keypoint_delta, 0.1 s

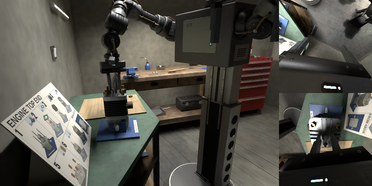R -127 199 747, 0 100 0, -93 0 -38, 31. L 210 -2 357, 0 100 0, 51 0 -86, 110. Base. Camera 425, -1 30 95, 100 4 0

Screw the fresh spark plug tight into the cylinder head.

R500501500486499519515499480 L500500500 B500500500
